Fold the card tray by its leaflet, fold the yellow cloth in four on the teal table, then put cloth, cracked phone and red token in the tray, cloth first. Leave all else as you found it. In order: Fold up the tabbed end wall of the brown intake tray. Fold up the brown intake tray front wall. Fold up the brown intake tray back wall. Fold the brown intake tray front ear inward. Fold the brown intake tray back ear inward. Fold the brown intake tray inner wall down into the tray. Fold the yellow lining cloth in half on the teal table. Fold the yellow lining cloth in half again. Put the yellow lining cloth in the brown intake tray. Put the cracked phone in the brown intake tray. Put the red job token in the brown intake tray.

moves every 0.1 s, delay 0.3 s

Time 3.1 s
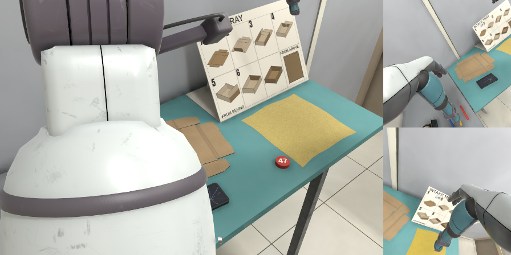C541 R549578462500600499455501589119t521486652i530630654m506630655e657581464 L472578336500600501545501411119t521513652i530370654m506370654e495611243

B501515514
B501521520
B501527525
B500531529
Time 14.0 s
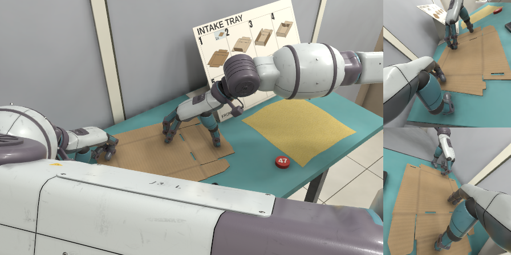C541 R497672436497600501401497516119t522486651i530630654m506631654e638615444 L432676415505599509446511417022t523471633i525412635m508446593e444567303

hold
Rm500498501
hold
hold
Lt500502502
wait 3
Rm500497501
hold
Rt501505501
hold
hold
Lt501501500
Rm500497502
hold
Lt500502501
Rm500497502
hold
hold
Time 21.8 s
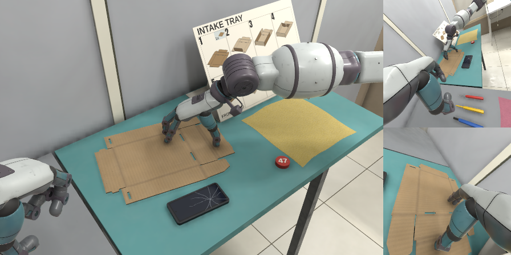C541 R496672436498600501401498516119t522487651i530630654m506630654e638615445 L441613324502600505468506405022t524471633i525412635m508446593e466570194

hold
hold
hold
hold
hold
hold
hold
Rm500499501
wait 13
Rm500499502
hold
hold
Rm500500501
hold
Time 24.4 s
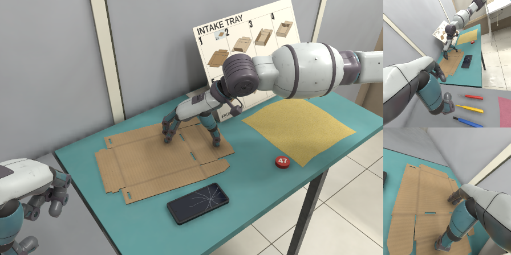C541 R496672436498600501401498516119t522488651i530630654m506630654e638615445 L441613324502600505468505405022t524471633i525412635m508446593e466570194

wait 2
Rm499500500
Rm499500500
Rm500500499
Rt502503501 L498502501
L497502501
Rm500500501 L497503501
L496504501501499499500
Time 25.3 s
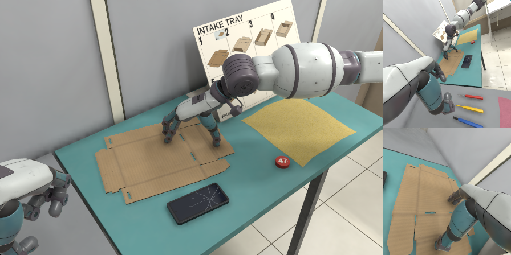C541 R496672436498600501401498516119t522488651i530630654m506630654e638615445 L441613324502600505468505405022t524471633i525412635m508446593e466570194

Rm500500502 L495505500
L495505499501499499500e501508501
L494506500501499498500e501508500
L493507500501499498500e501508500
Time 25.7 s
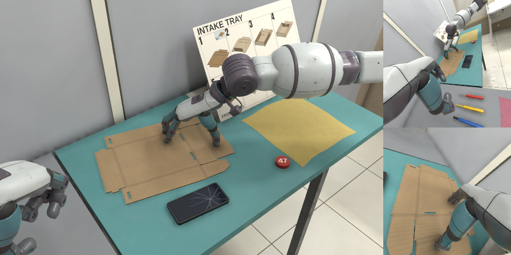C541 R496672436498600501401498516119t522488651i530630654m506630654e637615445 L440614324502600506469506405022t524471633i525412635m508446593e466570194

L493508500501499498500e501509501
Rm500501501 L492509500501499498500e501510501
Rt502503501 L492510501501499498500e501511501
L492512501502499498500e501512502
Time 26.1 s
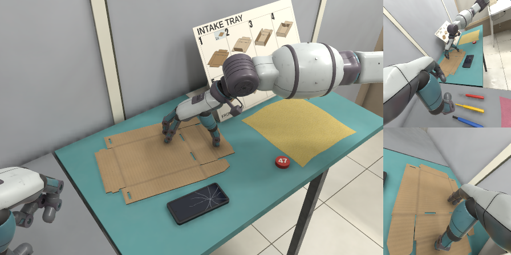C541 R496672436498600501401498516119t522488651i530630654m506630655e638615445 L438616323505600507470508405022t524471633i525412635m508446593e467573194

L491512502502499497500e501513502
L492513502502499497500e501513502
L492513503502499497500e500514504
Rm499501500 L492515504502499497500e500516505
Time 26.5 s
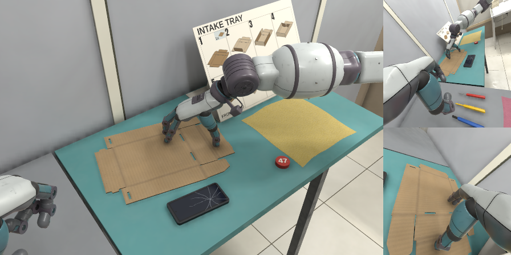C541 R496672436498600501401497516119t522488651i530630654m506630655e638615444 L436619323507599510472511405022t524471633i525412635m508446593e467578194

L492515506502500497500e499515506
Rm499501500 L493516507503500497500e499516507
L494517508503500497500e499517508
Rt503503500m500502500 L494518510503500496500e498518510
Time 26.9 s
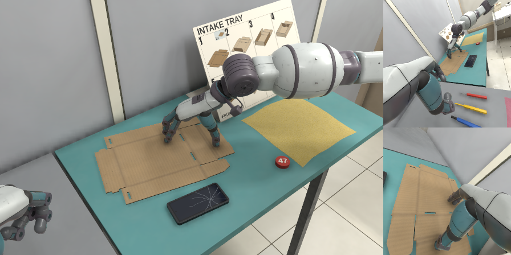C541 R496672436498600501401498516119t522488651i530630654m506630655e638615445 L433625325512598513473516405022t524471633i525412635m508446593e467584196

L494517512503500496500
L495518514502501497500
Rt503503501 L496519516502501497500e496517514
L497519518503501497500e495515515
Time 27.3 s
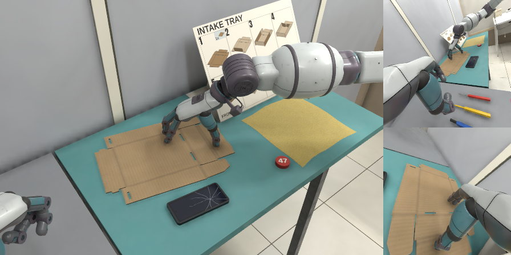C541 R497672436498600501401498516119t522488651i530630654m506630654e637615445 L431632329518597517474522406022t524471633i525412635m508446593e467591199

Rm499501501 L498518519503502497500e495515516
L499518521503502497500e494515518
L499518523503503497500e493514520
L500517525502503497500e492512522
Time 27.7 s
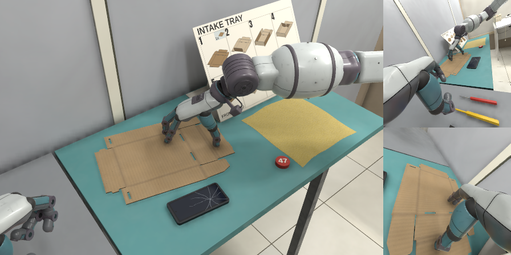C541 R496672436498600501401498516119t522488651i530630654m506630654e637615445 L431639336523595520473526407022t524471633i525412635m508446593e465598205

Rm500501501 L501516527502503498500e492511523
L502516528502504498500e492510524
L503515529502504498500e491509525
L503513530502504499500e490507525
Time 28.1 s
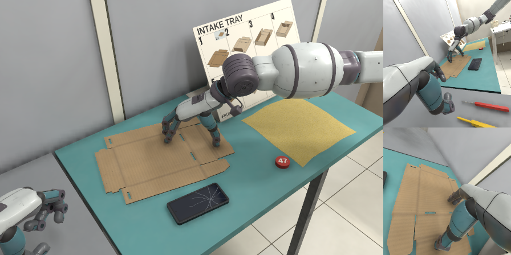C541 R496672436498600501401498516119t522488651i530630654m506630654e638615445 L432646346528593522470531410022t524471633i525412635m508446593e462604214

L504512531502504499500e490505526
L503510531501505500500e490503528
L503509531501505500500e490501529
L504509532501505500500e490500529
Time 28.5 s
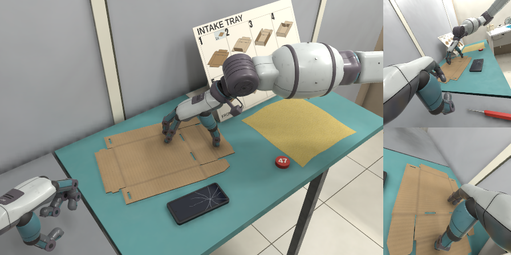C541 R496672436498600501401498516119t522488651i530630654m506630654e638615445 L434651358532592523465534413022t524471633i525412635m508446593e459608225

L504508532501505501500e490498529
L504506531500505502500e490496529
L504504530500505502500e490494528
Rt503503501 L504503529500505502500e490493528
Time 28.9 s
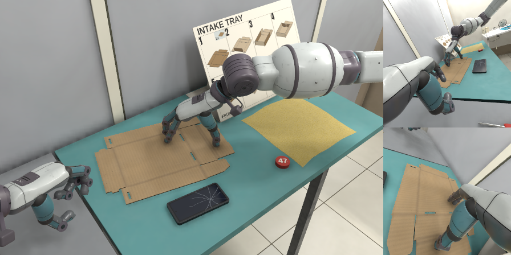C541 R496672436498600501401498516119t523488651i530630654m506630655e638615445 L436654369534591522459535416022t524471633i525412635m508446593e454609238

L502502529500505503500e490491528
Rm499502501 L501501528500505503500e491489528
L500500526499505503500e492488527
L500499525499505504500e492487526
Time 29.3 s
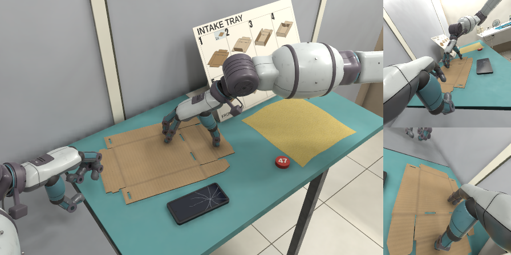C541 R496672436498600501401498516119t522488651i530630654m506630655e638615445 L439656383533592519450534420022t524471633i525412635m508446593e450607251

L500498523499504504500e493486524
Rm499502500 L499497522499504504500e494485523
L497496521499504505500e494484523
L497497519499504505500e494484522
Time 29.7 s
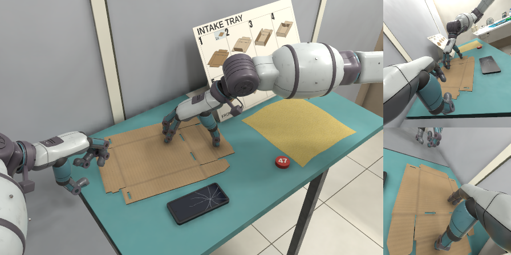C541 R496671436498600501401497516119t522488651i530630654m506630655e638615445 L440655394530594516442531424022t524471633i525412635m508446593e447602263

L496496518499504504500e495484520
L495495516499503504500e496484519
L495495515499503505500e496484517
L493494514499503505500e497483516
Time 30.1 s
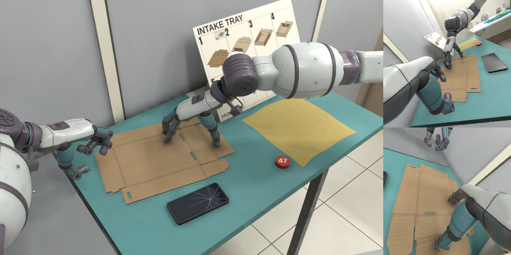C541 R496672436498600501401498516119t523488651i530630654m506630655e638615445 L440653402524596513436526427022t524471633i525412635m508446593e445596273

L494496512499503504500e497485516
Rm500502500 L493494512499502504500e498485513
L494495510499502504500e498487512
L495495509499502504500e498487512
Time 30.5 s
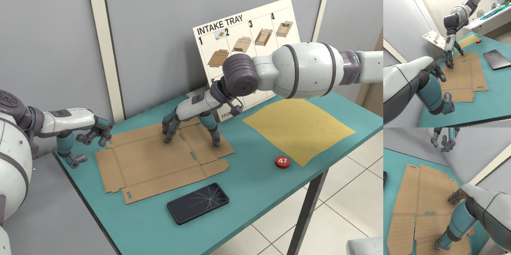C541 R497672436498600501401498516119t522488651i530630654m506630654e638615445 L438651407518598511431521430022t524471633i525412635m508446593e443589281

L494495508499501503500e499488509
L494495507499501503500e499490508
L494497505499501503500e499491507
L495498505499501502500e500492505
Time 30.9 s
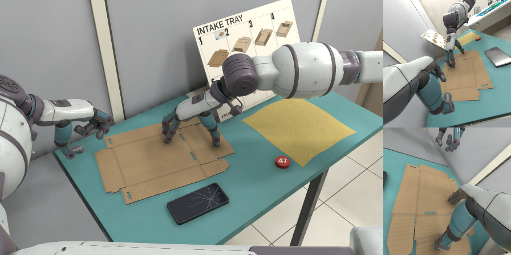C541 R496672436498600501401498516119t523488651i530630654m506630654e637615445 L435648411513599509428516432022t524471633i525412635m508446593e442583286

L496497505500501502500e499493506
Rm499502501 L497499504
hold
L498501501499500500500
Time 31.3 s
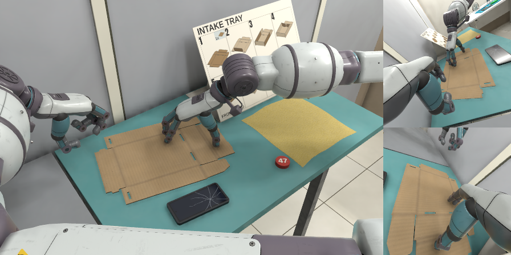C541 R496672436498600501401498516119t523488651i530630654m506630654e637615445 L433646413510599508427512433022t524471633i525412635m508446593e442579289

hold
hold
hold
hold
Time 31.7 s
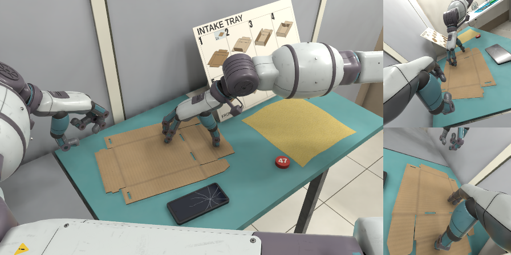C541 R496672436498600501401498516119t522488651i530630654m506630655e638615445 L433645413508599508426511433022t524471633i525412635m508446593e442578290

hold
hold
hold
hold
hold
hold
hold
hold
hold
Rm500503500
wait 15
Rm499502501
hold
hold
hold
hold
hold
Rm499503500
hold
hold
hold
hold
hold
hold
hold
hold
Rm500503500 L502521504500504500500
L505541506500509500500e507519520
L507553506500511500500e509523526
Rm500502500 L505549507500510500500e511522526
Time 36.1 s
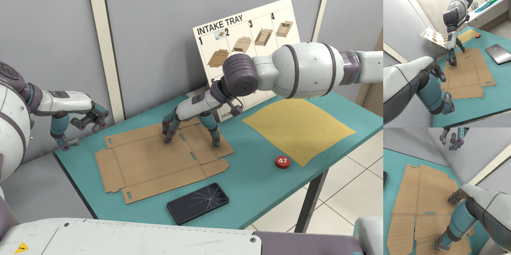C541 R497672436498600501401498516119t523488651i530630654m506630655e638615445 L433645413508599508426511433022t524471633i525412635m508446593e442578291

L505544505500508500500e511521524
L504539504499506501500
L501531502499504501500
L500524502
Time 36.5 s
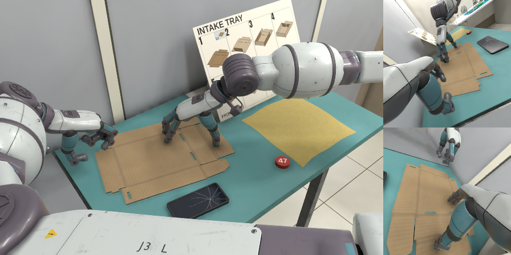C541 R497672436498600501401498516119t523488651i530630654m506630654e638615445 L435661415509599507419512443022t524471633i525412635m508446593e446587300

Rm499502500 L499514501
hold
L500507500
Lt500501502
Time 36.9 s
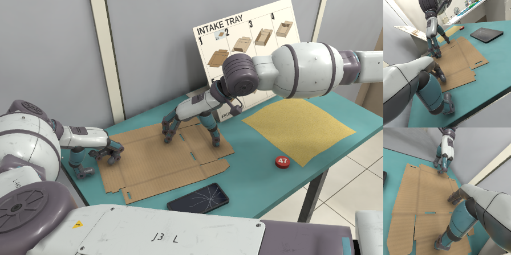C541 R496672436498600501401498516119t523488651i530630654m506630654e637615445 L437675416510599506414511450022t524471633i525412635m508446593e450594307

hold
Rm500502501
Lt500501502
Rm500501501 Li499501500
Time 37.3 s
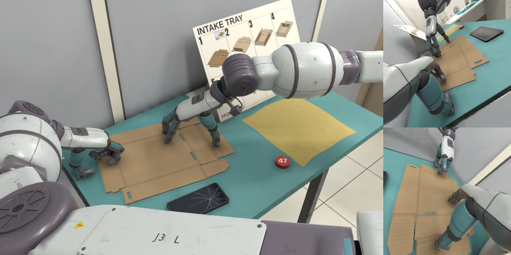C541 R497672436498600501401498516119t522488651i530630654m505631654e637615445 L437676416509599506414510449021t524470632i525413635m508446593e450594307

hold
Lt500501503
hold
hold
hold
Lt501502502i500499500
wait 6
Rm500500501
Lt501502503
hold
hold
Lt501503502
hold
hold
L503508502
L507507504
L510507506
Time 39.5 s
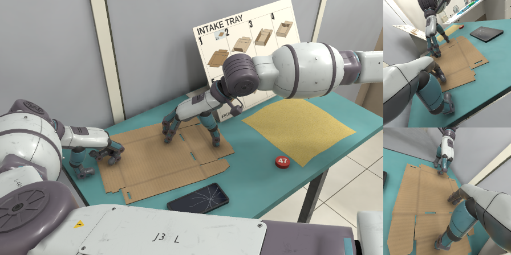C541 R497672436498600501401498516119t522488651i530630654m506631655e637615444 L437676416508600505414510450021t524471633i525412635m508446593e450593307

L510507506
L507507504t500500501
hold
hold
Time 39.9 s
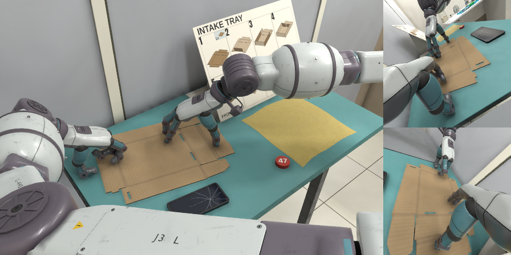C541 R497672436498600501401498516119t522488651i530630654m506630655e638615445 L439675417508600505414510449023t525472634i525412635m508446593e450594306

Lt500498500
hold
Lt500497500
hold
Lt500496500
hold
L502507502
Lt500495500
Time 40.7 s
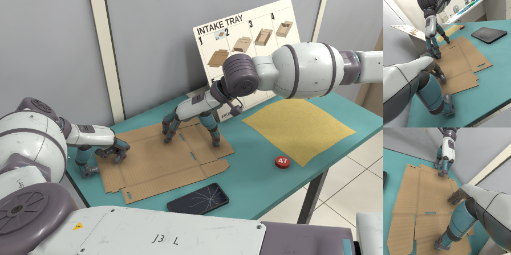C541 R497672436498600501401498516119t522488651i530630654m506630655e638615445 L441675418508600505414510449024t524473634i525412635m508446593e450594306

hold
hold
Lt501494500
Rm501500500
Lt501493500
hold
hold
Rm500500501 Lt501493499
hold
Lt501492499
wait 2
L504499503t501492499
L505493504e497494497
L506487505e496491497
L509484506e497491497
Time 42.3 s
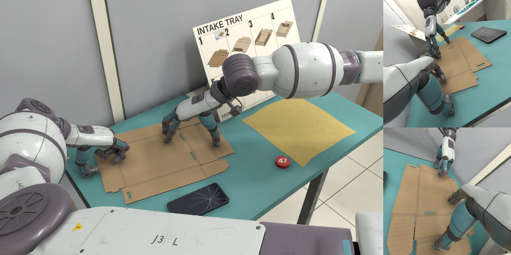C541 R496672436498600501401498516119t522488651i530630654m506630654e637615445 L440676418508600505414510449022t524472633i525412635m508446593e450594306

L511485507t502491497e497493497
L511487507501500499500e498495497
L502495503502500496500e500502498
Rm500501501 L491502498503500494500e502508500
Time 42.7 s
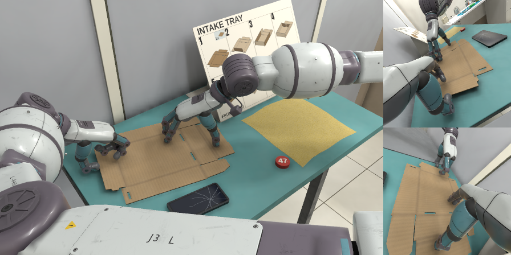C541 R496672436498600501401498516119t523487651i530630654m506630654e638615445 L441671418509599505414510450024t523473635i525412635m508446593e448591305

L485512494503499493500t501498499e504513502
L485514495504499494500t499505501
L491519497503500495500
L496520499502500496500t499504501
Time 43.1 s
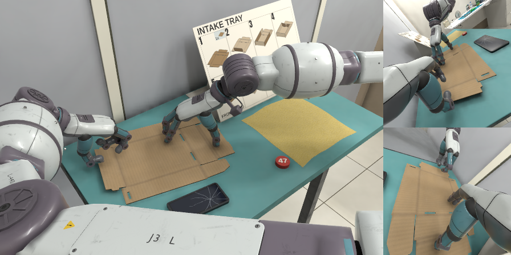C541 R497672436498600501401498516119t523488651i530630654m506631654e638615445 L442668419513599508414515450016t525465632i525412635m508446593e448591304

L498513501
Lt500501500
L499503500500500500500
Lt500502500
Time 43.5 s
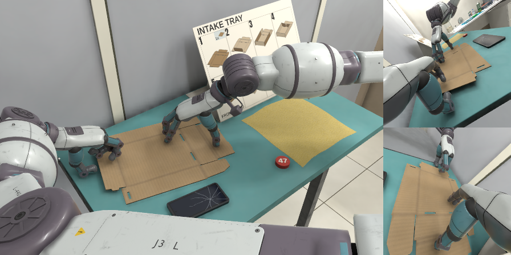C541 R497672436498600501401498516119t523488651i530630654m506630655e638615445 L439674417521597512416525451020t524470633i525412635m508446593e451597307

hold
L499503501t500502501
hold
hold
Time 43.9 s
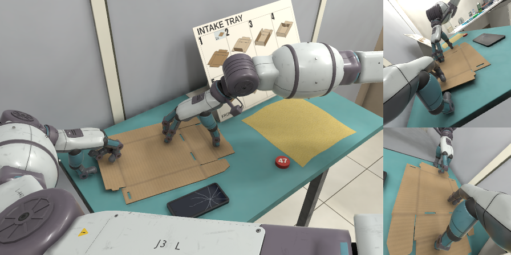C541 R497672436498600501401498516119t523488651i530630654m506630655e638615445 L438674417521597513417525451021t524471633i525412635m508446593e451597307

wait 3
Rm499501500 L502503502
L506503504
L508503505
L508503505
L507503504
Rm500502501 L506502504t501499499
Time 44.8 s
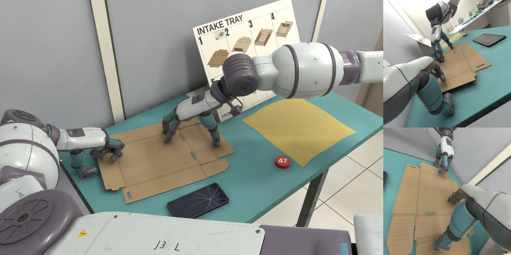C541 R496672436498600501401498516119t523488651i530630654m506630654e638615445 L440674418521597513417524451023t524472634i525412635m508446593e451597306

L506500504500500500500
L507498504499500501500
L509495505498500503500t500498500e496490497
L510493506497500505500e495486498
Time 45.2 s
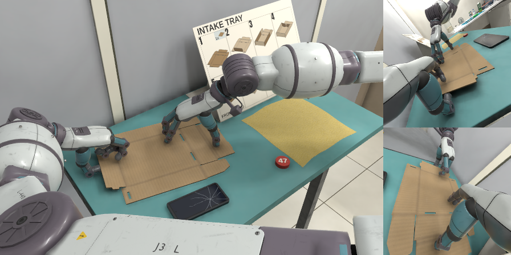C541 R496672436498600501401498516119t522488651i530630654m505630654e637615445 L443674419521597512416524451023t524472634i525412635m508446593e451598306

L513490508496500506500e495486498
L516489508496500506500e494485500
L519491510497500504500t500497499
L520495511498500502500
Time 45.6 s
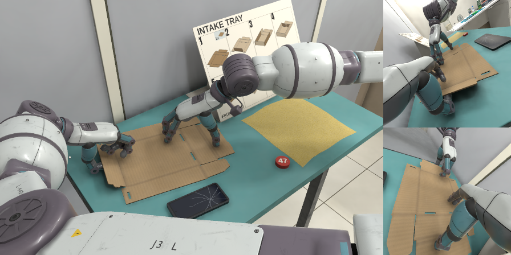C541 R496672436498600501401498516119t523488651i530630654m506630654e638615444 L446673420518598511416521450023t524472634i525412635m508446593e450594305

L521502510t500496498
L520506510
L519513509
L516516508t501496499
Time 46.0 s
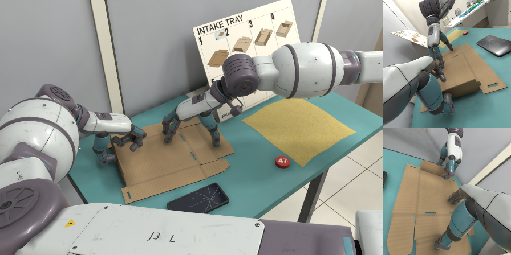C541 R496672436498600501401498516119t523488651i530630654m506630655e638615445 L454669423510599506414511450023t524473634i525412635m508446593e448590305

L509513505
L502507502
Lt500499501
Rm500503500 Lt500500501
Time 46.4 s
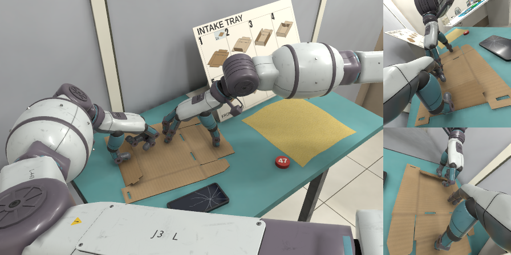C541 R497672436498600501401498516119t523488651i530630654m506630655e638615445 L462672426510599506414511450021t524470632i525412635m508446593e450593307

Lt500501501
Lt500502501
hold
Lt500503501
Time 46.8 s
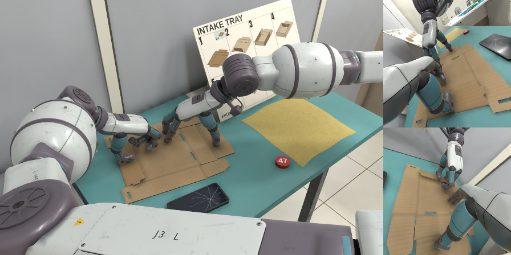C541 R497672436498600501401498516119t523488651i530630654m506630655e638615445 L462673426510599506414511450019t524468632i525412635m508446593e450593307

hold
Lt500503501
Lt500503501
hold
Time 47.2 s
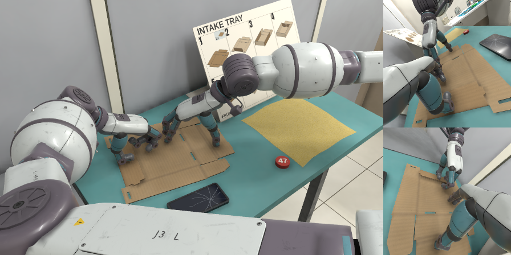C541 R497672436498600501401498516119t523488651i530630654m506630654e638615445 L462673426510599506414511450020t524469633i525412635m508446593e450593307

Lt500503501
Rm500502501
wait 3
Lt501501501
hold
Rm500502500
hold
